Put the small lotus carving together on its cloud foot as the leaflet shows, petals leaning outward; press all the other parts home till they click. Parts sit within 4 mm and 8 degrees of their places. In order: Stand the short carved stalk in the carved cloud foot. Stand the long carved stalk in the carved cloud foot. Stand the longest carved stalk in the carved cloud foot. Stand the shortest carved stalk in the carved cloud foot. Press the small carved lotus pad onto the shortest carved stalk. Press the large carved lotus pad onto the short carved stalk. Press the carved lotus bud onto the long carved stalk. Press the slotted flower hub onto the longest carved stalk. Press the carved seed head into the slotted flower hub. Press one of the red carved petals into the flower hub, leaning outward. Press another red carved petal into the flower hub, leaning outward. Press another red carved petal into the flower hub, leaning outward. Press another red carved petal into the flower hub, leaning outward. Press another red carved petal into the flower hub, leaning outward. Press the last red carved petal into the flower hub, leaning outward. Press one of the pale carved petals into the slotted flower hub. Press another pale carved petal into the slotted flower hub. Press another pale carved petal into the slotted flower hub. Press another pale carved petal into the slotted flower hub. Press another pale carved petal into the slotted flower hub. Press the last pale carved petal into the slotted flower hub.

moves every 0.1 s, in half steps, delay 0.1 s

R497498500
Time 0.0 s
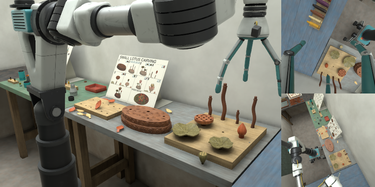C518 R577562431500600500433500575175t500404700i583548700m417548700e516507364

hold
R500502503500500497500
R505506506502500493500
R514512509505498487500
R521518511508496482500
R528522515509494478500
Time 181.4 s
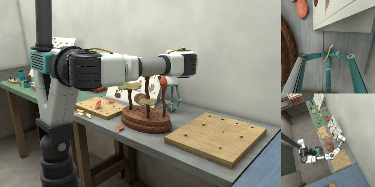C518 R538637577497600499595503531005t500490698i506505698m492506698e537554489

Ri495494498m503496499
R497496500t500508497m501496499
R497488500i496494498
R497478500
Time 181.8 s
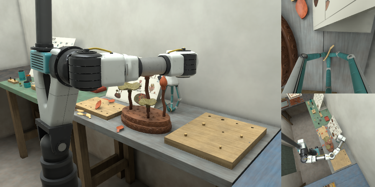C518 R538637577497600499595503532004t500491699i506505698m494505698e537554489

R497470500
R497466500i497493498m502495499
R497466500
R497470500
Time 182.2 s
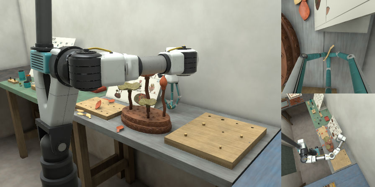C518 R538633577497600499595503531004t500491699i506505698m494505698e538552488

hold
hold
Ri497492498m501496499
hold
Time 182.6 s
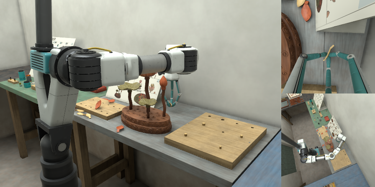C518 R538630577497600499595503531004t500490699i506505698m494505698e538550488

hold
R493484501
R489468502500500497500m500496500
R472438505503500494500
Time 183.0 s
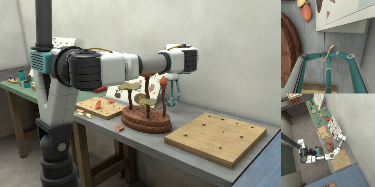C518 R538629577497600499595503531004t500490699i506505698m494505698e538550488

R452414507505500490500
R422402510506500486500
R396406511506498480500e488432514
R371430516509498475500
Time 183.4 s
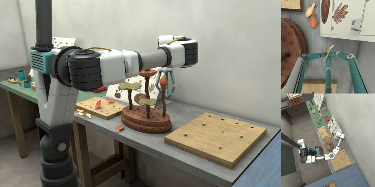C518 R530616578502600502595497532004t500490699i506505698m494505698e538544488

R355452520510498472500
R342474521513498469500
R335484522513498469500
R334494520513498469500
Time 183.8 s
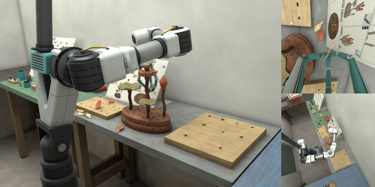C518 R505608582521597509592477532004t500490699i506505698m494505698e530532497

R336504520514498471500i498493498m499496499
R344524519512498472500
R355548517512498472500
R368576516511498474500
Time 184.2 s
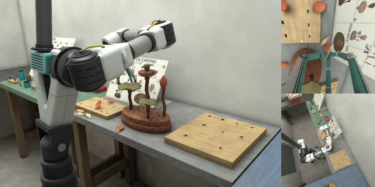C518 R483609586535593515587462531004t500490699i506505698m493505698e519528509

R381594515509498478500
R402596512508498482500
R425584510506498486500
R453562505506498492500
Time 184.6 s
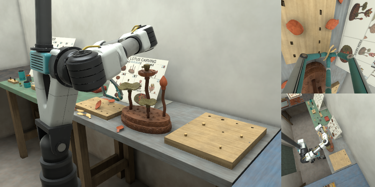C518 R465623589546587519582450530004t500490699i506505698m493505698e502533522

R474540502
R489520500
hold
hold
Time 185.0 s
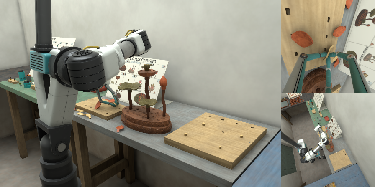C518 R461630589548585521580447529004t500490699i506505698m493505698e495537527

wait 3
R500498497
R502500496499500499500m499495500
hold
R501500499
hold
